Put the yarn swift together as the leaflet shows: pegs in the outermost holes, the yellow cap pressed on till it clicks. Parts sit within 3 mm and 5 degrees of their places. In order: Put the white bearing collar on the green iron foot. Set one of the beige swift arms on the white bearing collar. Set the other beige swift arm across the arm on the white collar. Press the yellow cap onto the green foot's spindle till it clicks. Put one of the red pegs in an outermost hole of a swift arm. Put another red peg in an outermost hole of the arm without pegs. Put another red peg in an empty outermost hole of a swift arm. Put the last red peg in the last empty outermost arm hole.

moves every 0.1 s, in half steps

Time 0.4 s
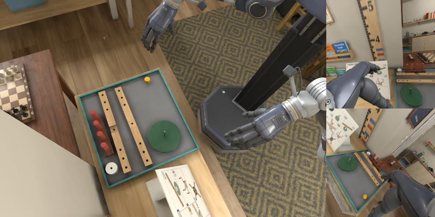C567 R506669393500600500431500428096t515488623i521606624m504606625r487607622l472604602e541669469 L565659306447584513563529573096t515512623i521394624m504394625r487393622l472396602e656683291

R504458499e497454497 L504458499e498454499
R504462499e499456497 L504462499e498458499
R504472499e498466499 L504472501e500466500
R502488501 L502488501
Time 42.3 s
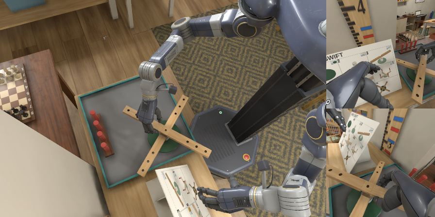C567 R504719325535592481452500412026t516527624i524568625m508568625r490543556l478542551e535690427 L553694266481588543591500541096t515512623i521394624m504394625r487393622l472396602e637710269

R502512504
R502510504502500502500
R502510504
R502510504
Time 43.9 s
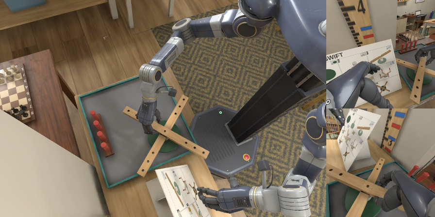C567 R503724325534593483452501412026t517527624i524568625m508568625r490543556l478542551e536692427 L553694266481588543591500541096t515512623i521394624m504394625r487393622l472396602e637710269

R504506502
R504510502
R504510502
R504510502
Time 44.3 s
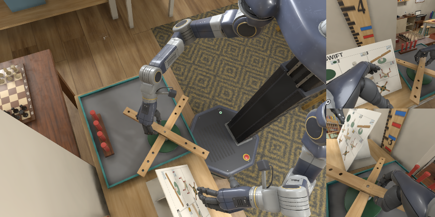C567 R503726325534593483452501412026t517527624i524568625m508568625r490543556l478542551e537692427 L553694266481588543591500541096t515512623i521394624m504394625r487393622l472396602e637710269

R504506502500496500500
R502502500500494500500
R504500502500498500500
R504502504500506500500
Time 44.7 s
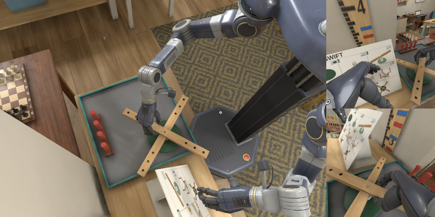C567 R503727325534593483453501412026t517527624i524568625m508568625r490543556l478542551e536692426 L553694266481588543591500541096t515512623i521394624m504394625r487393622l472396602e637710269

R506502505500510500500
R506502505500508500500
R504502504500500500500
R502504500500494500500
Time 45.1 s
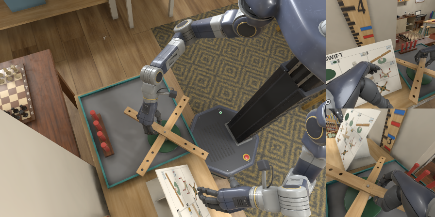C567 R503727325533593482451501413026t517527624i524568625m508568625r490543556l478542551e538693427 L553694266481588543591500541096t515512623i521394624m504394625r487393622l472396602e637710269

R502506500
R504506502e483490485
R504508504e485490487
R504508504
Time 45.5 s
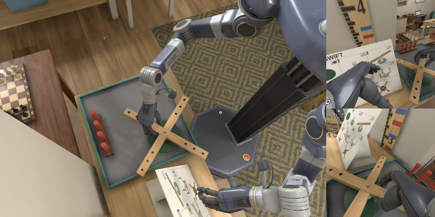C567 R503729325533593483452501412026t517527624i524568625m508568625r490543556l478542551e537693427 L553694266481588543591500541096t515512623i521394624m504394625r487393622l472396602e637710269

hold
R504502502
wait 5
R504502504
hold
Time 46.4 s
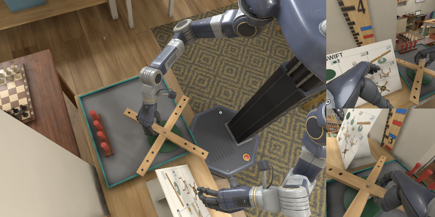C567 R503729325533593483452501412026t517527624i524568625m508568625r490543556l478542551e538693427 L553694266481588543591500541096t515512623i521394624m504394625r487393622l472396602e637710270

R504502502
hold
hold
Rt503521494i498488497m498490497
Rt499500500i500499500m500499500
